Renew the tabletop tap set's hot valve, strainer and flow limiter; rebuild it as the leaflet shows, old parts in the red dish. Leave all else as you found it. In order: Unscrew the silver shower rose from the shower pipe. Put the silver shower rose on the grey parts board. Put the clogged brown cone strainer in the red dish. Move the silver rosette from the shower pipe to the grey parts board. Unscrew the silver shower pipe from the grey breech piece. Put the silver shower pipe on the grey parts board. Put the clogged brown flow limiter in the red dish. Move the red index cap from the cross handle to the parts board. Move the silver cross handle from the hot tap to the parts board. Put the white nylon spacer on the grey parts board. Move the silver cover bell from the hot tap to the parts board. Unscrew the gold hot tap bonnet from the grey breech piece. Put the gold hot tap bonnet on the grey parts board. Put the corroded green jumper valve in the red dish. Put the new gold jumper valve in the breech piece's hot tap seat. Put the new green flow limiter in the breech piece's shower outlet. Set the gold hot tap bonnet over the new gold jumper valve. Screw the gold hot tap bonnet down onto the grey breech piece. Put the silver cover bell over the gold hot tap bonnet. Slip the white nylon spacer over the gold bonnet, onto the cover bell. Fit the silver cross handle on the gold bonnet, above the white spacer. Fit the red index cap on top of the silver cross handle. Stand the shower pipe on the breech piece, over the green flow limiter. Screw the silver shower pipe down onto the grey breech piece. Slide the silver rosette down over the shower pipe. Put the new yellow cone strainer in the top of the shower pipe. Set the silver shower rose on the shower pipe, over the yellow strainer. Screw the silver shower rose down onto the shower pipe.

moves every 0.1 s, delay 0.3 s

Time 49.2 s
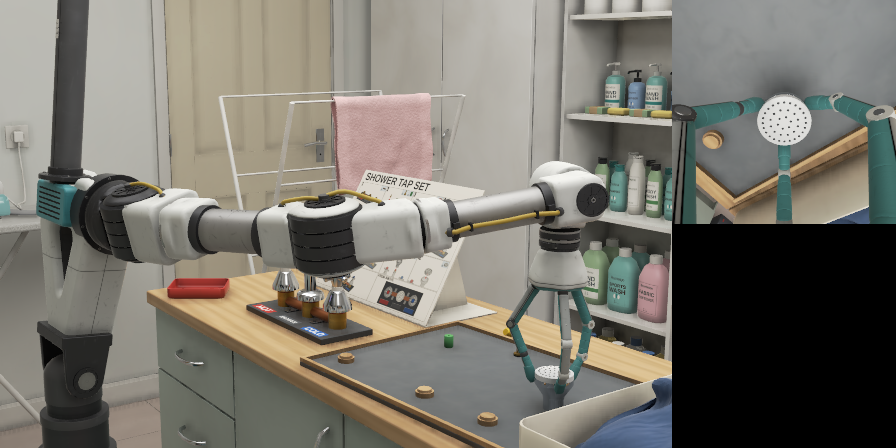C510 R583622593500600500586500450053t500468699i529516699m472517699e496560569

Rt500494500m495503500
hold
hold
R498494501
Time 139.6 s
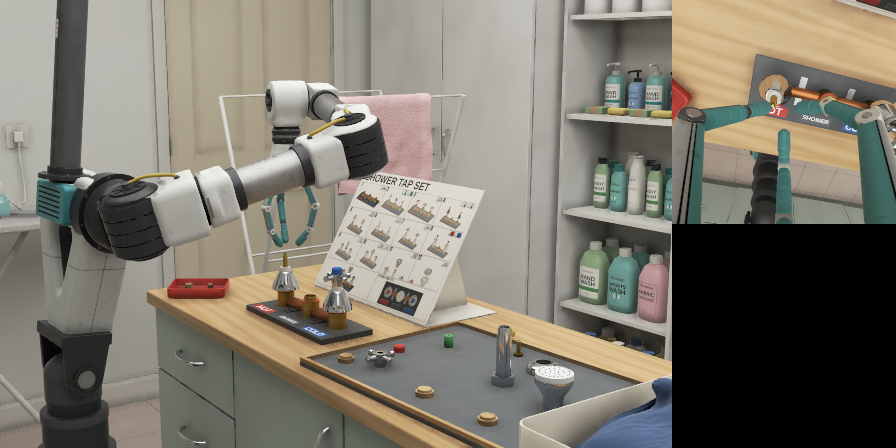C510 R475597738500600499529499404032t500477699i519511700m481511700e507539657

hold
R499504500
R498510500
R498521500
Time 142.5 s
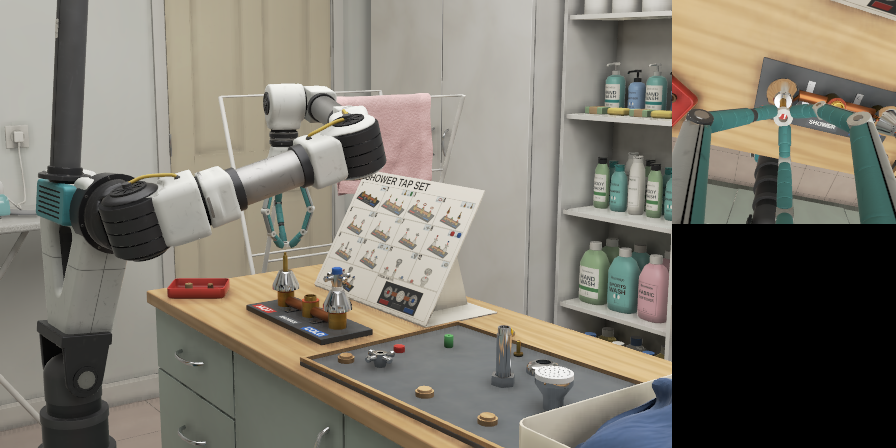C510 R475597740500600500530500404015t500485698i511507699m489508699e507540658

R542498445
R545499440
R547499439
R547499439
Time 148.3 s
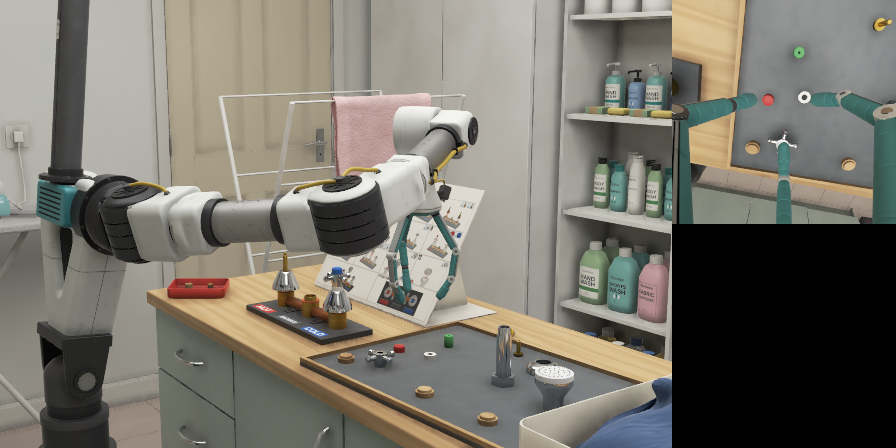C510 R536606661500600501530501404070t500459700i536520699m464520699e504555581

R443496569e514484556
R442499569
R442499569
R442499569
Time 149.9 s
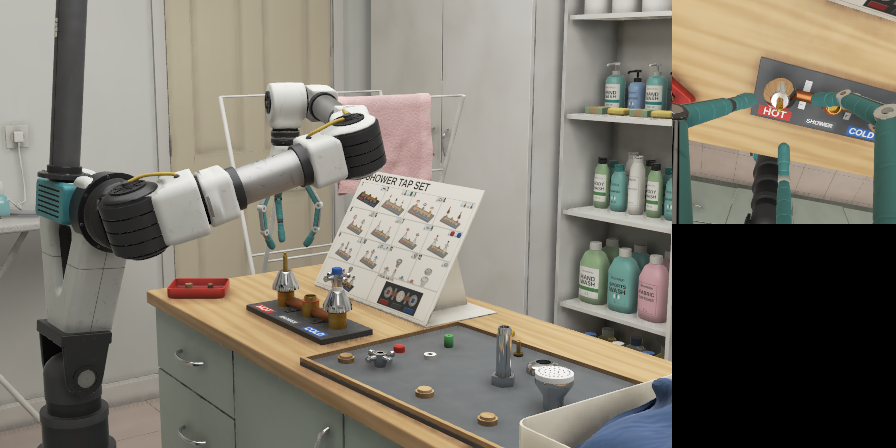C510 R475598740500600500530500404071t500458699i536521699m464521699e507539658

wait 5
R498500500
hold
hold
R499505500
R499511500
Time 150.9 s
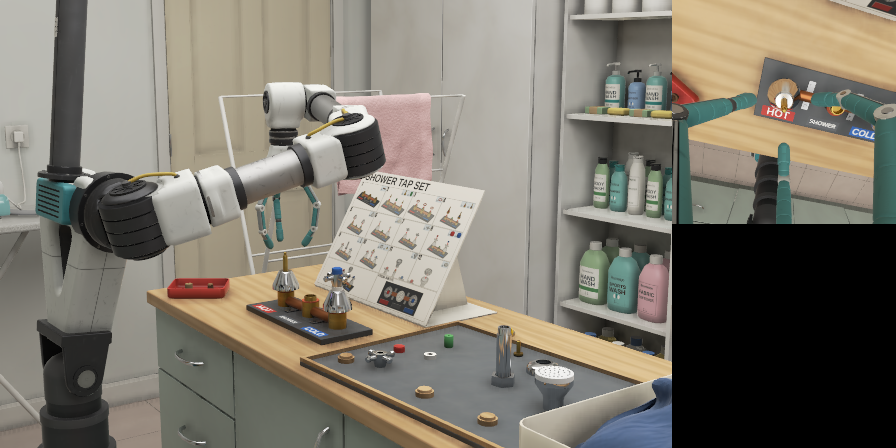C510 R474598740500600500530500404071t500458699i536521699m464521699e507539659

R499524500
R498535500
R498543500
R498546500
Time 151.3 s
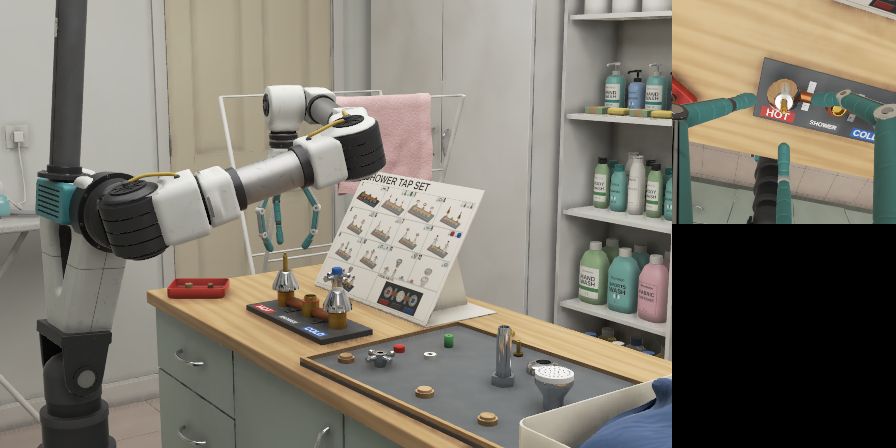C510 R474600740500600500530500404071t500458699i536521699m464521699e507540659

R498541500
R499533500t500503500i498499500m502499500
R499522500t500505500i496498500m504498500
R498514500t500505500i496498500
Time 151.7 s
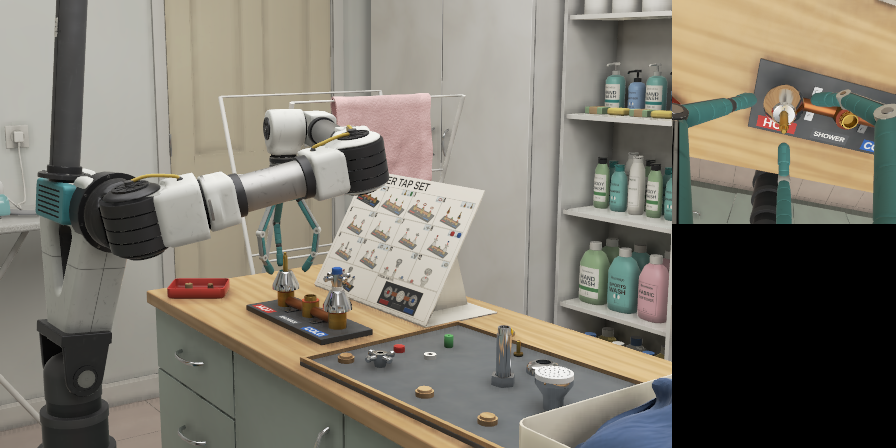C510 R474613740500600500530500404071t500458699i536521699m464521699e509546659

Rt500505500i496498500m504498500
Rt500505500i496498500m504498500
Rt500505500i496498500m504498500
R499500500t500505500i496498500m504498500
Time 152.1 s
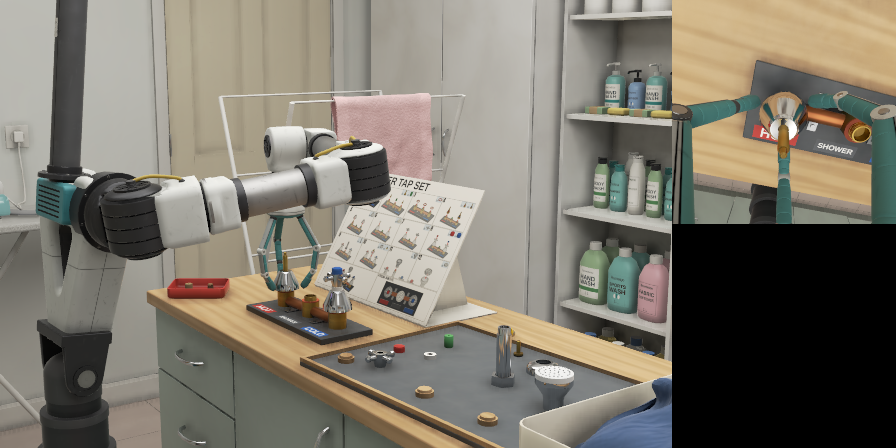C510 R474620740500600500530500404062t500463700i532519699m467519699e510551659

Rt500501500i496497500m504498500
Rt500501500i499499500m501499500
Rt500506499i494496499m506496499
Rt500511497i489494497m511494497
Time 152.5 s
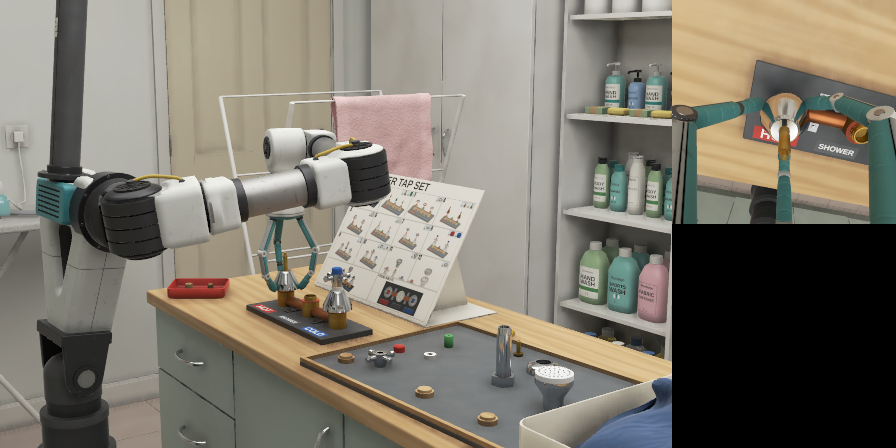C510 R474621740500600500530500404053t500468700i529517700m471517699e510551659

R499498500t500513497i486492496m514492496
R499495500i486492496
R499490500
R498480500e498488500
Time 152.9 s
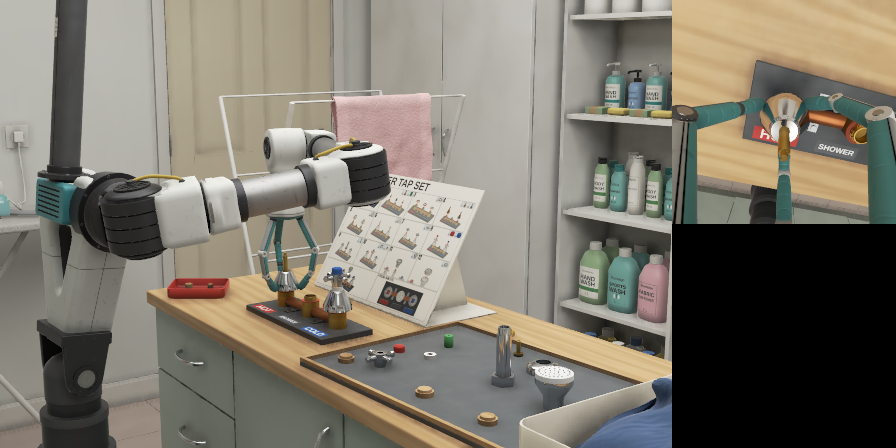C510 R474621740500600500530500404051t500469699i528517699m472516699e510551659

R498469500
R498457500
R498450500
R498445500
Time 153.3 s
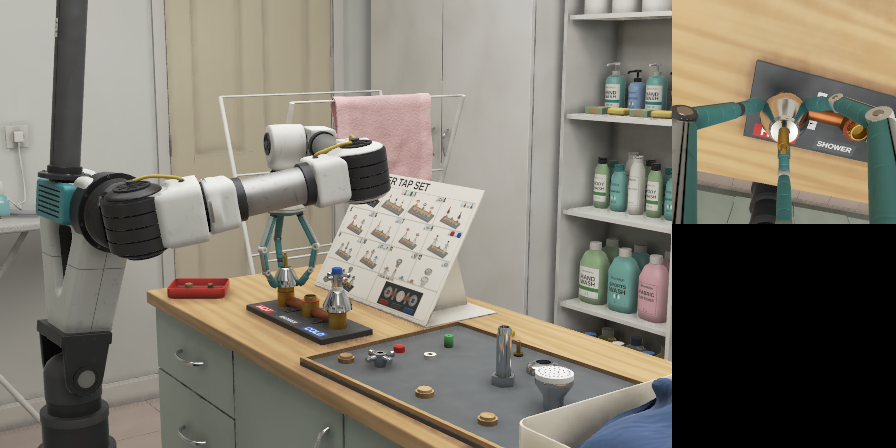C510 R474618740500600500530500404050t500469699i527516699m472516699e510550659

R499444500
R503450496499502500500
R508459489499503500500
R519474478500507500500
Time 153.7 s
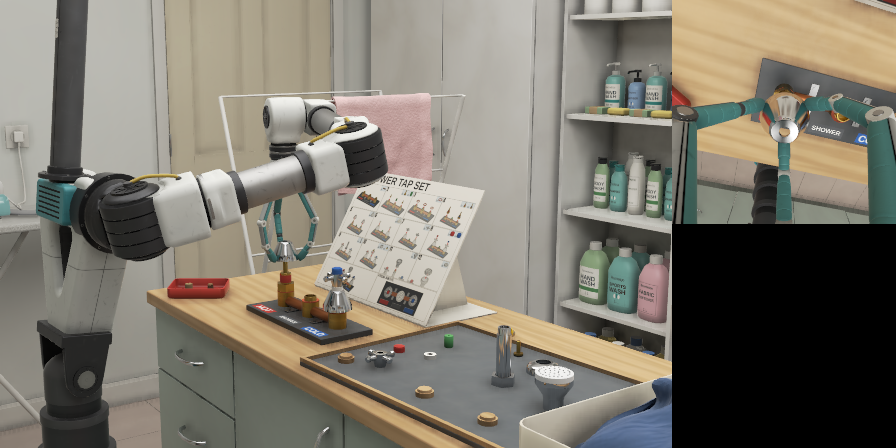C510 R474603740500600500530500404050t500470699i527517699m472516699e508543659

R530486466500510500500
R541494454500514500500
R548497446500516500500e514506437
R552498442500518500500e512508432
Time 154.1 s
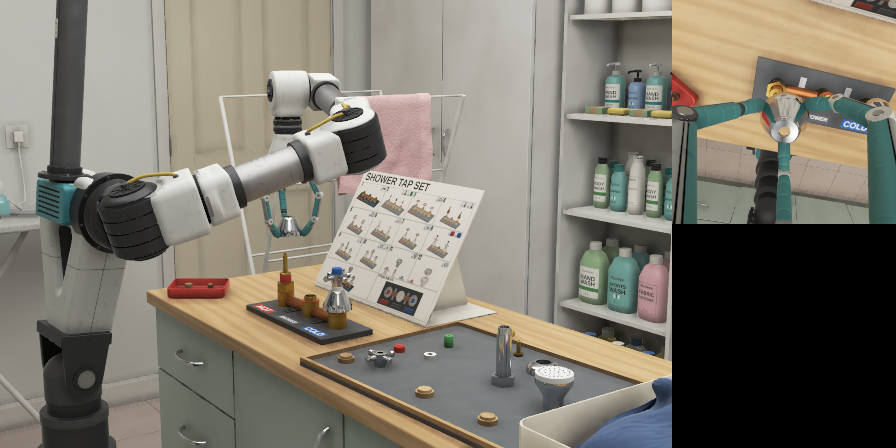C510 R478591736500600500525500403050t500470699i527517699m472516699e507537656

R553500440499518499500e508507431
R553505439499518499500
R553511439499518500500
R553518439499519500500
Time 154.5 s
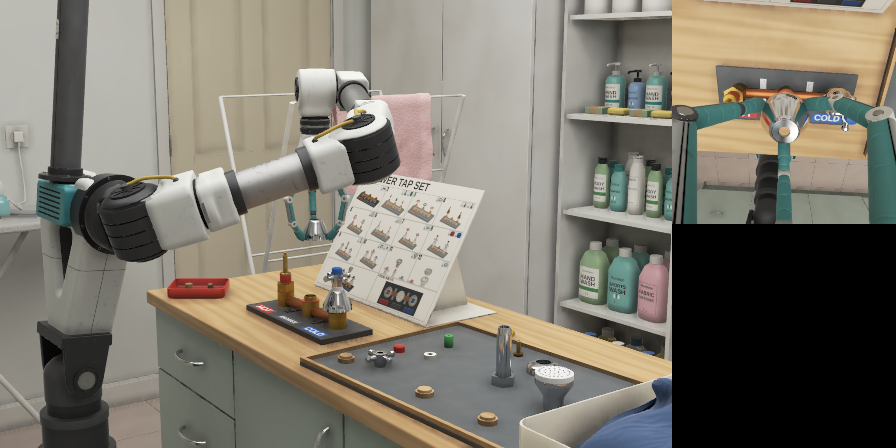C510 R493590720500600501509501400050t500470699i527517699m472516699e511538638

R554525439499519500500t500511498i487491497m514492497
R555528439499519499500
R554529439499518499500e490522441
R554529439500518499500e488520446
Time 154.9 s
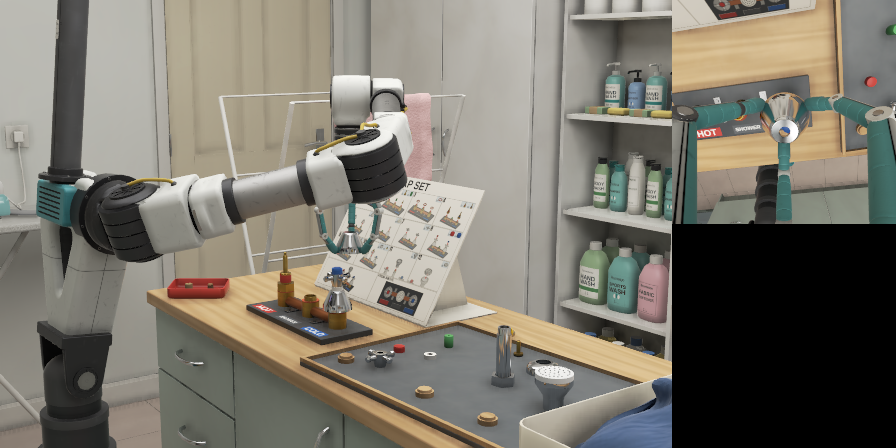C510 R508593703500600500491500400050t500470699i527517699m472516699e513543617

R554529439500518500500e486520449
R554530439500518500500e485518454
R554530439499519500500
R554530439499519499500
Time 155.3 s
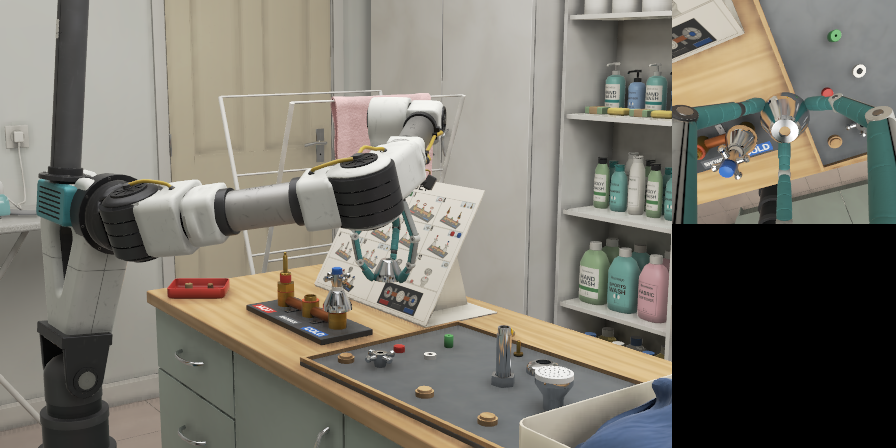C510 R527604681500600500469500405051t500470699i528516699m472517699e510550598

R553529439499519499500
R550529443500517499500
R545529449500515499500
R534526461500511499500
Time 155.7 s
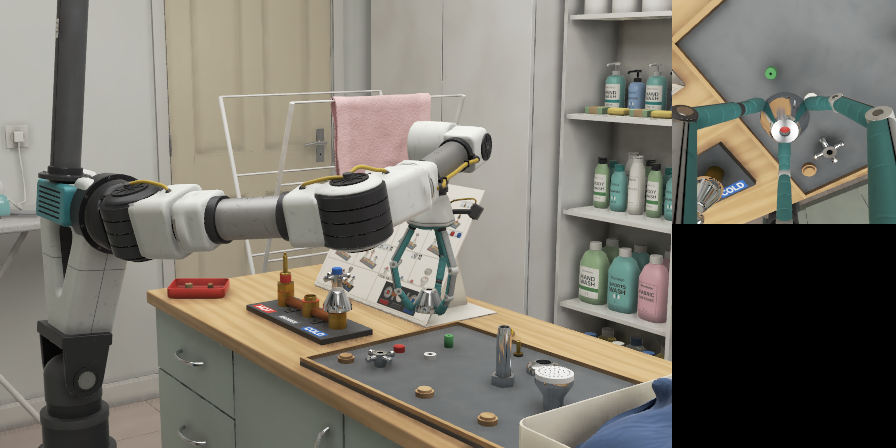C510 R545614662499600500450500413051t500470699i528516699m472517699e505555585

R523521473499508499500
R512513485
R505506493
R501501498500501499500
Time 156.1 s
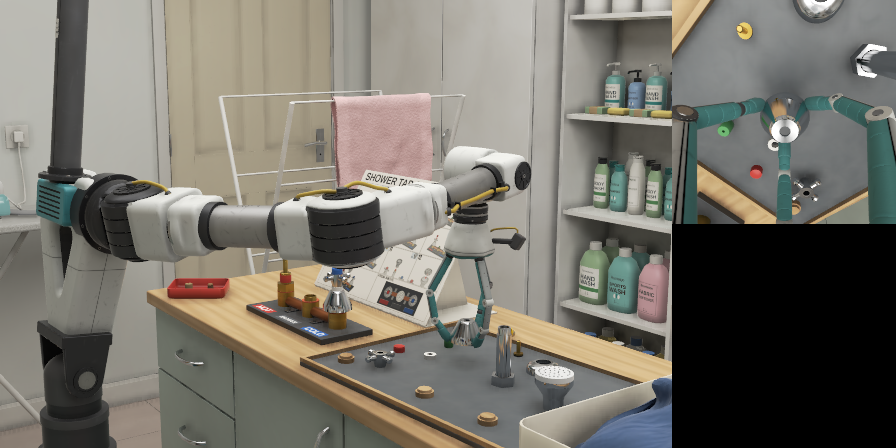C510 R558623647499600500438500422051t500470699i528516699m472517699e502559578

hold
hold
hold
hold
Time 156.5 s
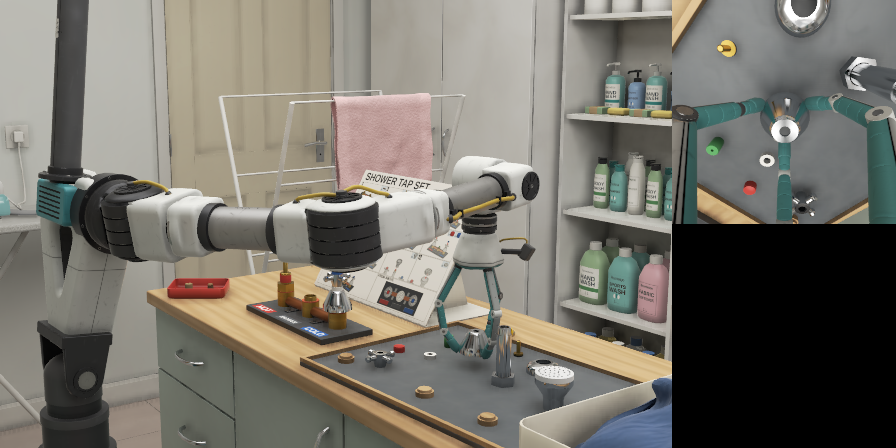C510 R561626644500600500435500424051t500470699i528516699m472517699e502561577

hold
hold
R498497501
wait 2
R498502501
R498507500
R498512500t500510498i486492496m513491496
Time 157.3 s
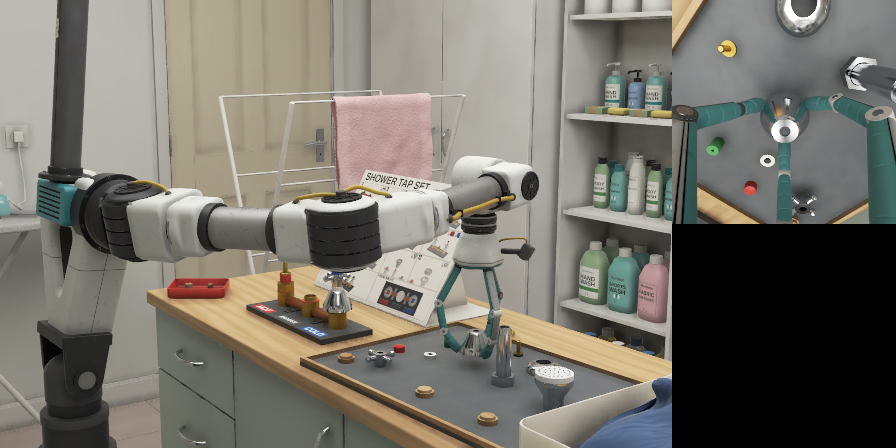C510 R561626644500600500435500424051t500470699i528516699m472517699e502561577

R499513500
R499511500
R499508500t500508498i489494497m510494497
Rt500503499i497498499m504498499
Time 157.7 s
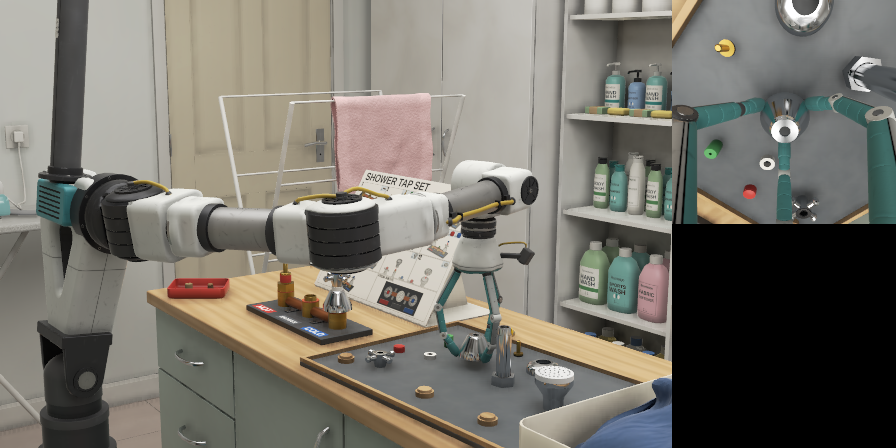C510 R561628644500600500435500424051t500469699i528516699m472516699e502561577

Rt500499500i501500500m500501500
Rt500499500i501500500m499501500
Rt500498500i501501500m498501500
Rt500498500i502501500m498501500
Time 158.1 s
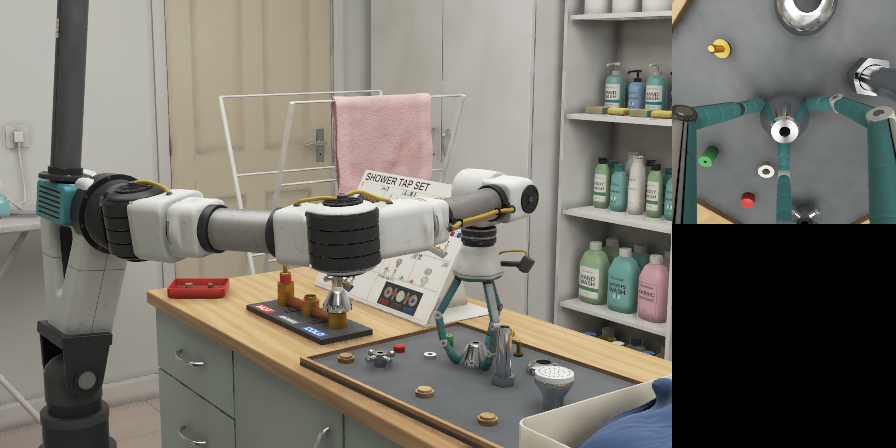C510 R561631644500600500435500424052t500469699i528517699m472517699e502562577

Rt500494500i505503500m496502500
Rt500492500i506503500m495503500
hold
Rm497501500
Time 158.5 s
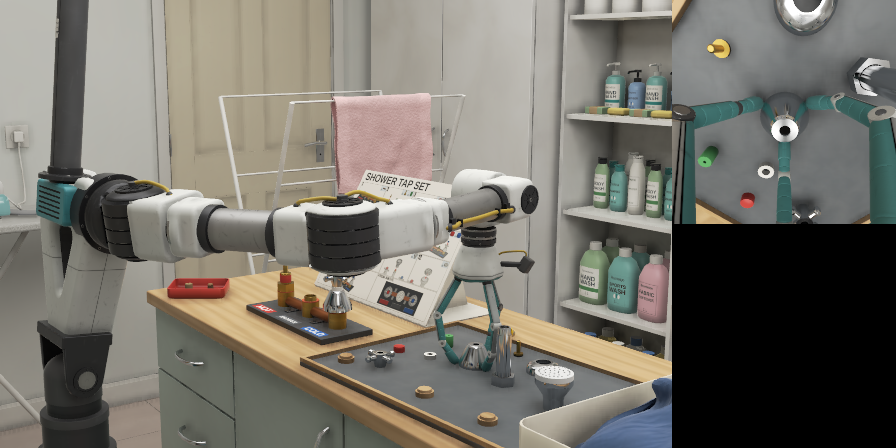C510 R561631644500600500435500424057t500466699i530518699m469518699e502562577

hold
R498494501
R498489501
R498480501
R498472500
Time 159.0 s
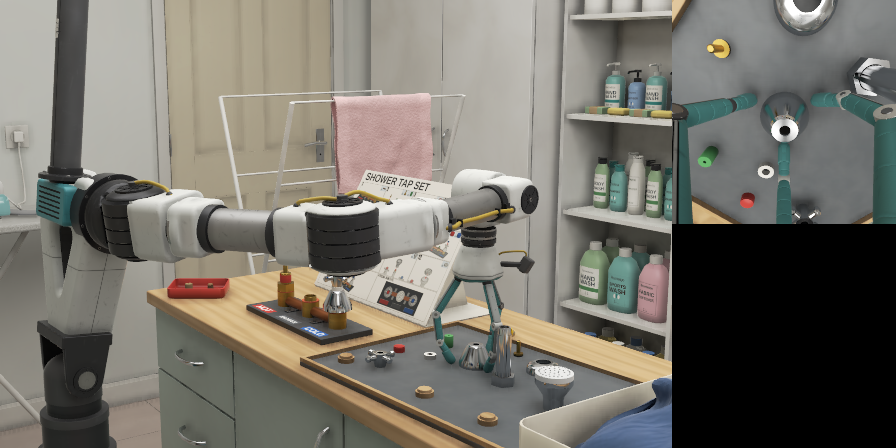C510 R561631644500600500435500424069t500459699i535521699m464520699e502562577

R499466500
R498464501t500502500i498499500m502499500e502489504
R494463505500501500500t500508500i493496500m507496500
R489463511500503500500t500501500i499499500m501499500
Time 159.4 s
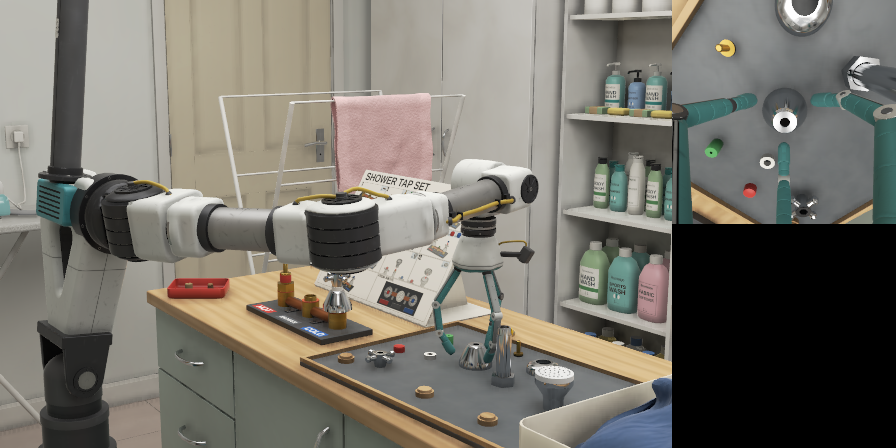C510 R561626644500600500435500424069t500459699i535521699m464520699e502561577

R478462523500505500500t500513497i483490496m517490496
R468463534500508500500t500502500i498499500m502499500
R457463546500511500500t500503501i497498501m503499501
R449463554500513500500t500506500i492495499m508496499
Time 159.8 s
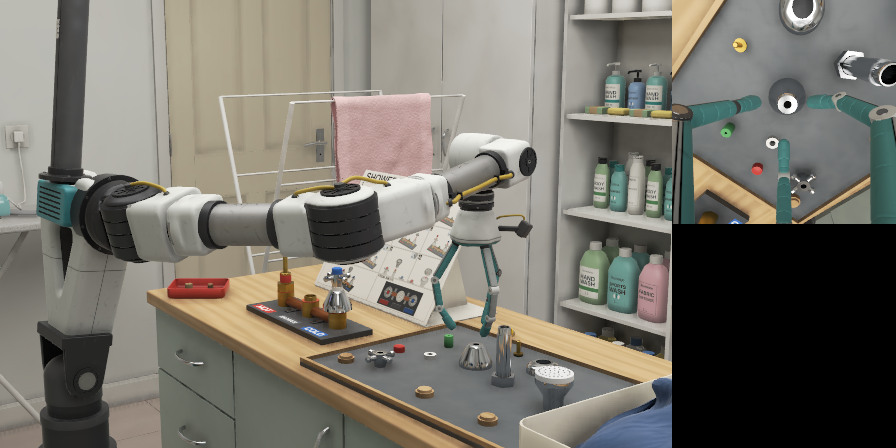C510 R559615646500600500434500425060t500463699i531518699m468518699e502558578

R444466558499515500500t500526493i468481489m532481489e512483528
R443471560499515500500t500501500i500500501m500499500e512482532
R442480561500515501500t500490503i514508504m487507504e511482536
R442489561500515501500e512486538
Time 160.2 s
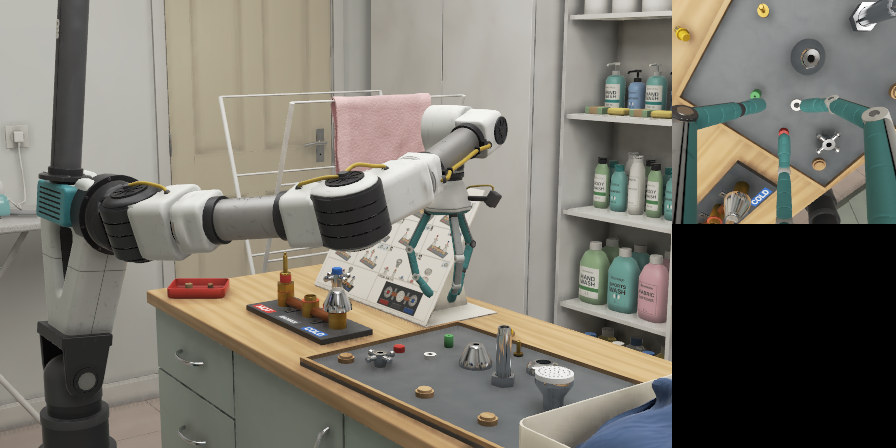C510 R547604660500600500426501433035t500474698i519511698m480512698e504554583

R442495561500515501500t500496501m493505502
R442497561500515501500
R442498561501515500500
R442499561501515500500
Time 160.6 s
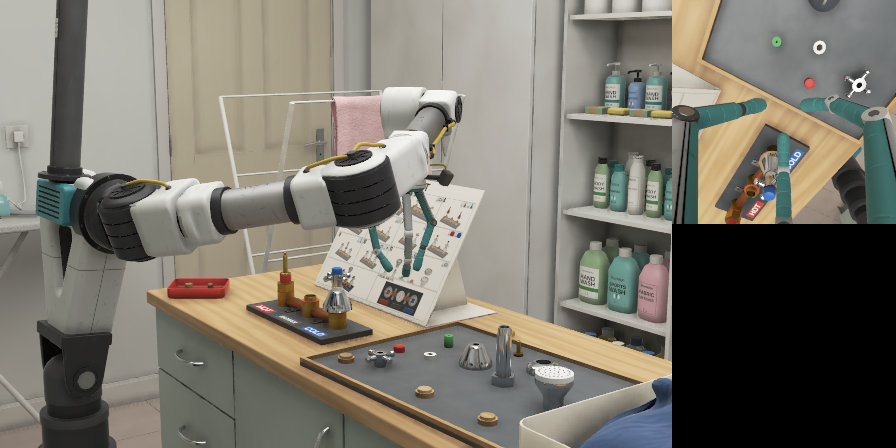C510 R530598679500600499416500446045t500470699i525514699m475514699e508548594

R442499561501515500500
R442499561500515501500e503487558
R442499561500515501500
R442499561500515501500
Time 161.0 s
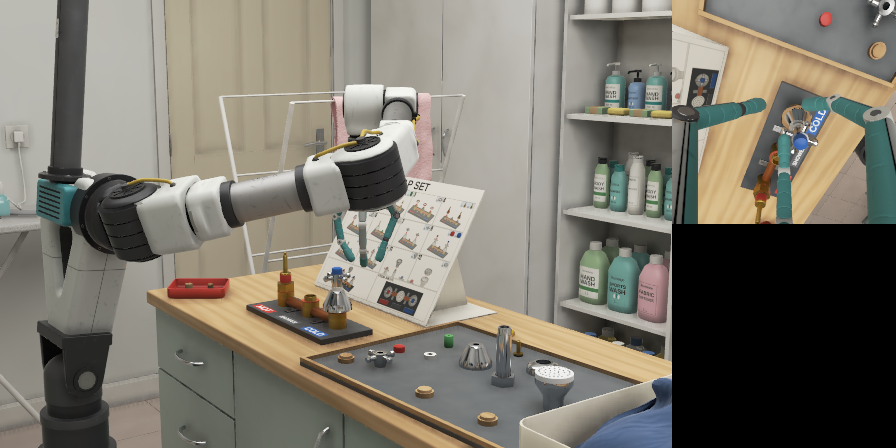C510 R515597696501600500409500458047t500470699i526515699m475515700e512545610

R442499561501516500500
R443499560501515500500
R446499556501514500500
R452499550501512500500
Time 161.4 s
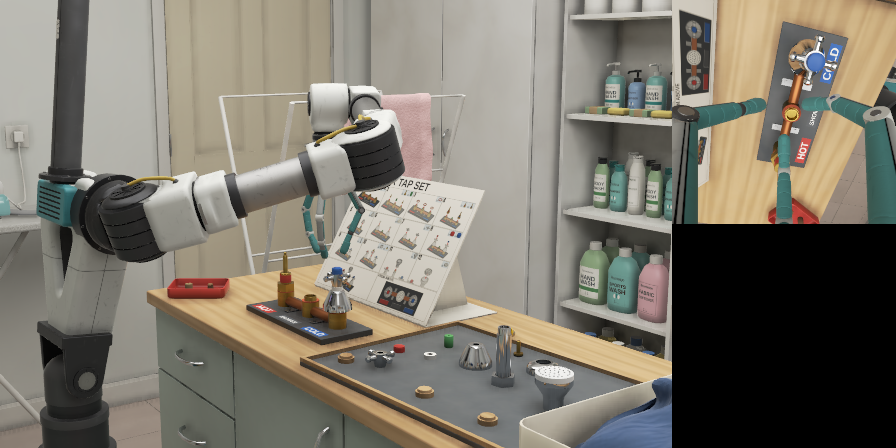C510 R495597717500600499403500476047t500470699i526515699m475515700e512540630

R462499538501510500500
R473499527500507500500
R484499515
hold
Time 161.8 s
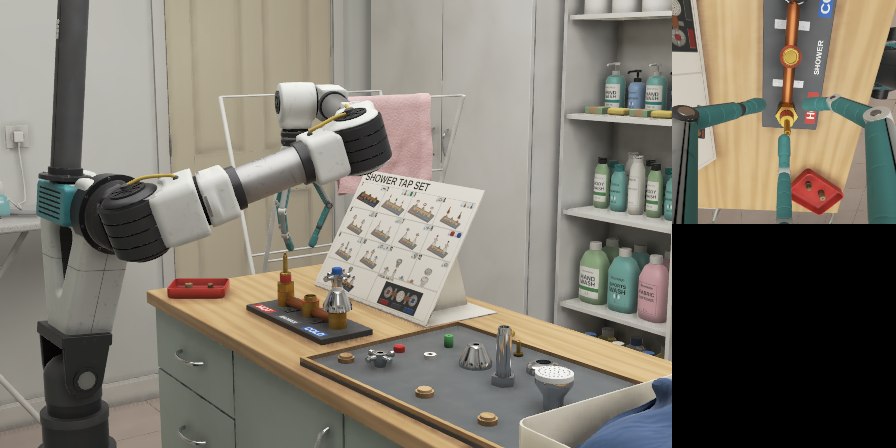C510 R479597735500600500400500490047t500470699i526515699m475515700e509536650

hold
hold
hold
hold
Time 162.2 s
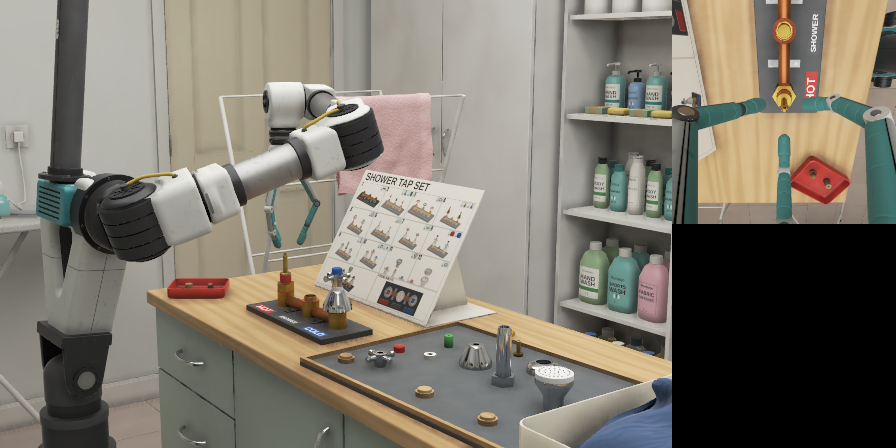C510 R474597740500600499400500495047t500470699i526515699m475515700e506535658

hold
hold
R498500500
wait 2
R499505500
R499512500
R499524500e505510498
R499535500
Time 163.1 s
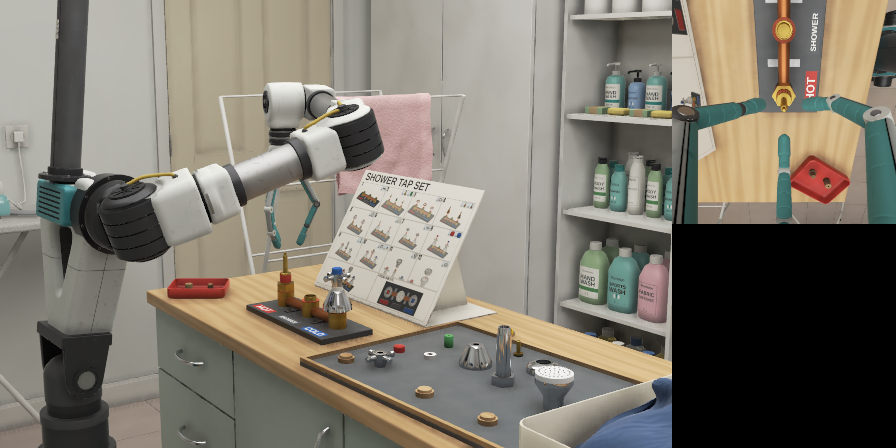C510 R474598740500600500400500495047t500470699i526515699m475515700e506536658

R499544500
R499547500501500500500
R498542500
R498534500t500503500i498499500m503498500
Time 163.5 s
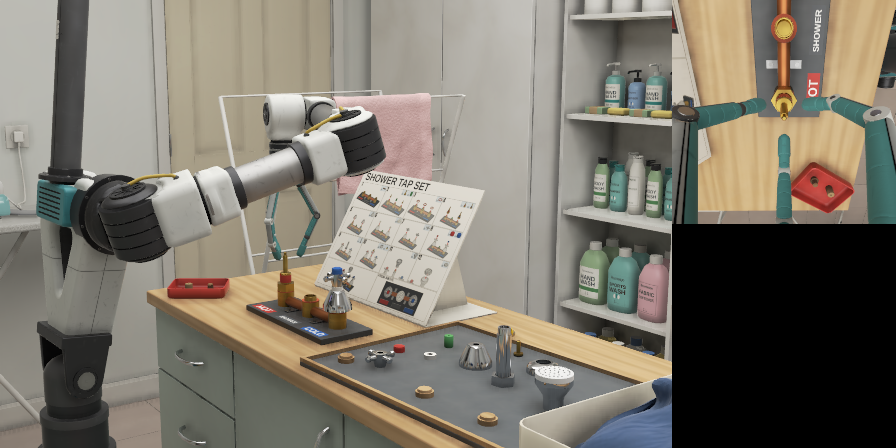C510 R474605740500600499400500495047t500470699i526515699m475515700e507538658

R498522500t500505500i496498500m505497500
R498514500t500505500i496498500
Rt500505500i496498500m505497500
Rt500505500i496498500m505497500
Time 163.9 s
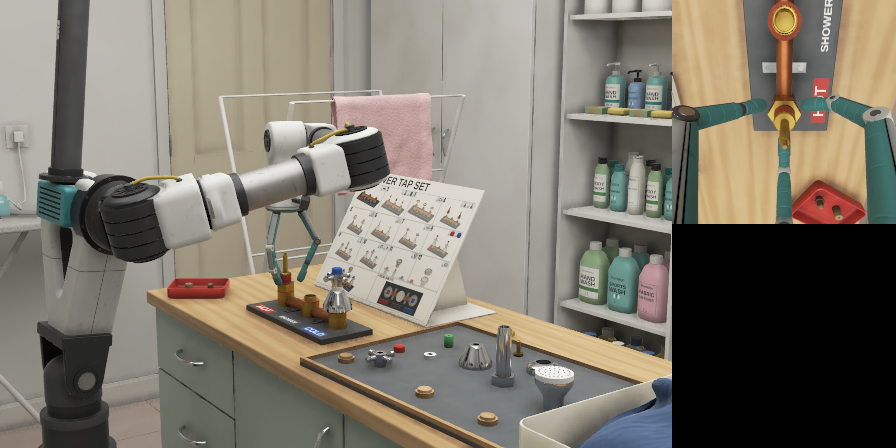C510 R474618740500600500400500495044t500472699i525514699m476514700e509545658

Rt500505500i496498500m505497500
Rt500499500i496498500m500500499
Rt500505498i494497498m507496497
Rt500514495i484490494m519489493
Rt500518494i480488492m523487491
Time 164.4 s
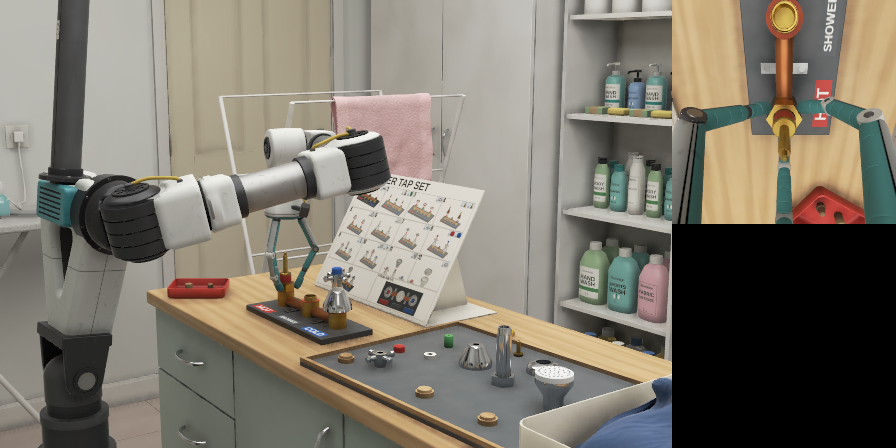C510 R474621740500600500400500495033t500477700i520511700m480512700e509546658

Rt500517495m522487492
R499499500500499500500t500518495i479488492m523486491
R499499500500496500500t500518494i477487491m525485490
R498499500500491500500t500519494
R498499500500485500500i477486491
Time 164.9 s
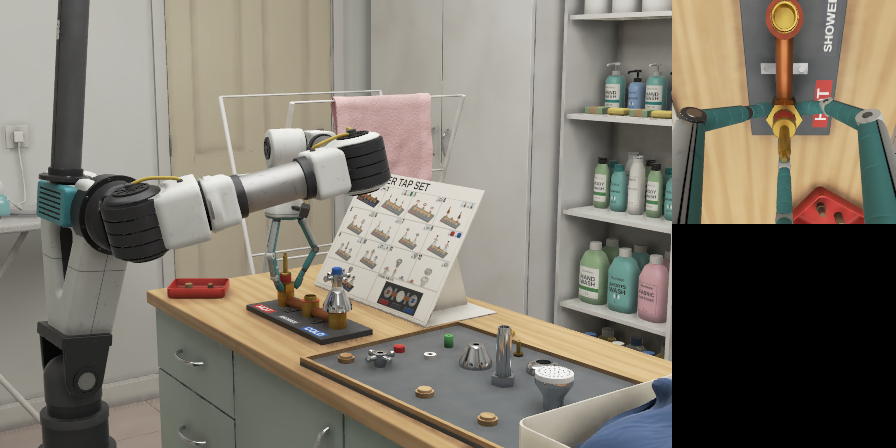C510 R474621740500600500400500495030t500479699i519511699m482511699e509546658

R498499500500479500500
R498499501500472500500t500521493i475483489m529484488
R498499501500466499500t500524492i472481487m533482486
R498499500500462499500t500518494i478485491m526486490
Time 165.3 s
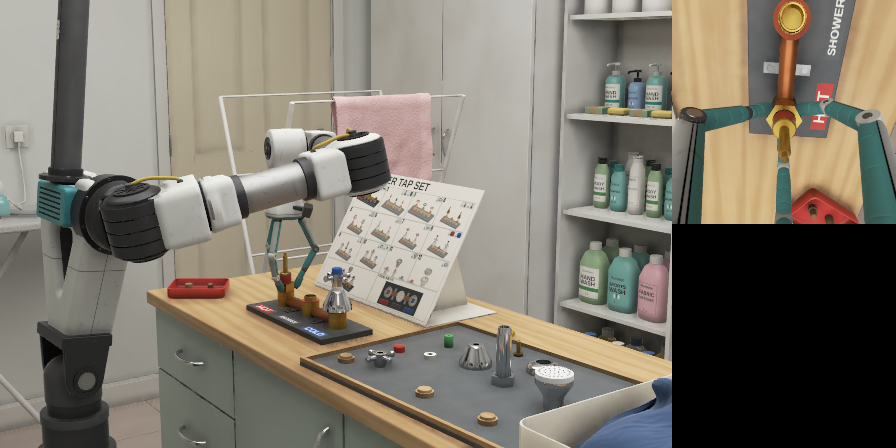C510 R474621740500600500401500485029t500479698i518511699m481510699e509547658

R498499500500462499500
R499499500500472500500
hold
R499499500500493500500
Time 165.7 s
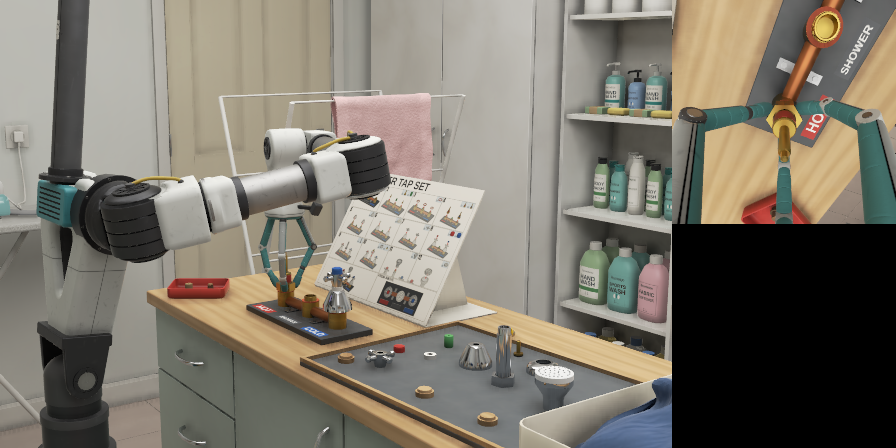C510 R474621740500600500410500456029t500479698i518511699m482511699e509548659

hold
hold
hold
R499499500500485500500
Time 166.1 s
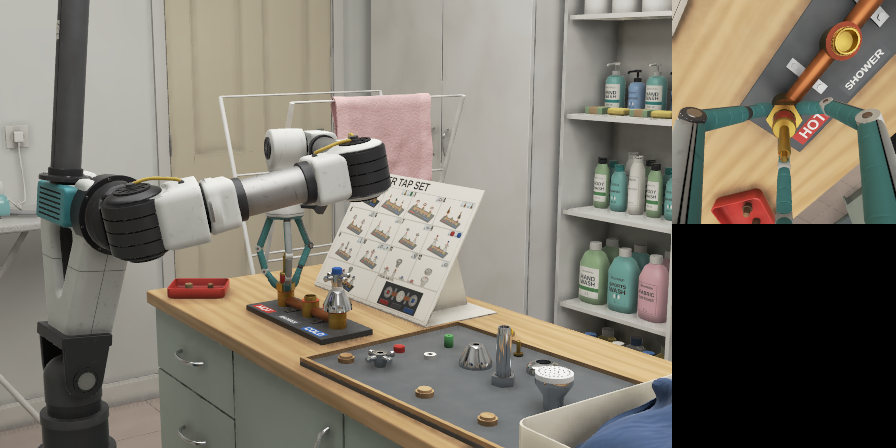C510 R474621740500600500424500435029t500479698i518511699m482511699e510549659

R499499500500469500500t500517495i479487491m524486491e500500499
R499499500500450500500m523487491
R498499500500437499500t500516495i480487492
R498499500500428499500
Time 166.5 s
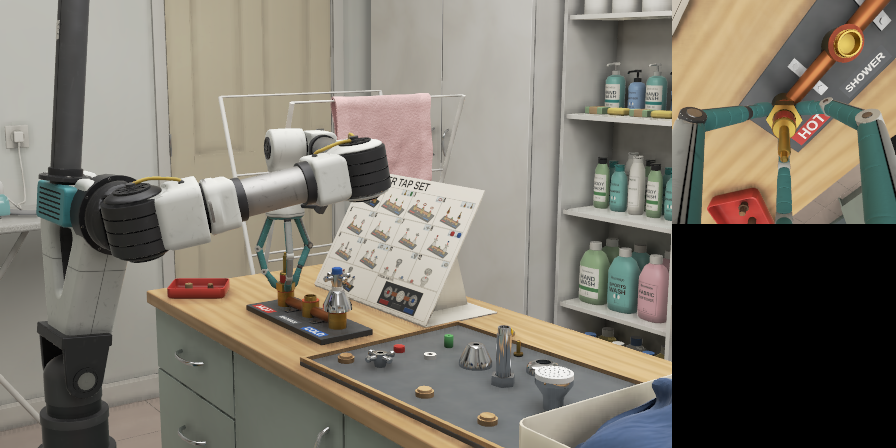C510 R474621740500600500428500430029t500479698i518511699m482511699e510549659

R498499500500424500500
R499499500500422500500m523488492
R499499500500422500500
R499499500501421500500i481487493m522488492
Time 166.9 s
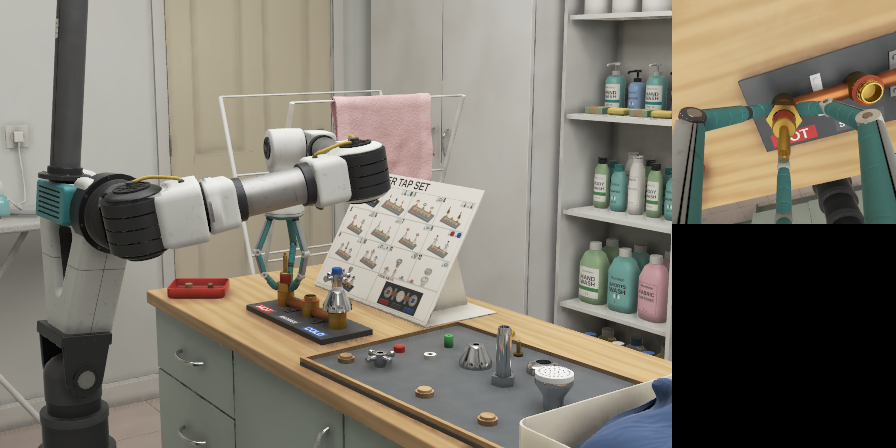C510 R474621740500600500486500401029t500479698i518511699m482510699e510550659

R499499500501421500500t500516496
R499499500500421500500e501505499
R499499500500422500500
R499499501500422500500
